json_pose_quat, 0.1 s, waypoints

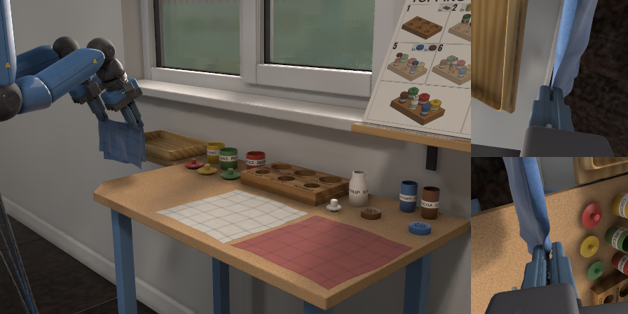R 459 -143 151, 42 -1 -91, 91 0 42, 7. L 461 47 151, 43 -1 -90, -90 0 -43, 2. Base. Camera -380 -1446 447, 66 71 -25, 73 -68 -1
{"right": {"position": [0.459, -0.143, 0.151], "rotation": [0.155, 0.693, 0.688, 0.150], "gripper": 0.007}, "left": {"position": [0.461, 0.047, 0.151], "rotation": [0.154, -0.688, 0.691, -0.158], "gripper": 0.002}, "base": [0.000, 0.000, 0.000]}

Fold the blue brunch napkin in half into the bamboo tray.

{"right": {"position": [0.458, -0.145, 0.151], "rotation": [0.152, 0.693, 0.689, 0.150], "gripper": 0.006}, "left": {"position": [0.461, 0.045, 0.151], "rotation": [0.153, -0.689, 0.692, -0.154], "gripper": 0.000}, "base": [0.000, -0.001, 0.000]}
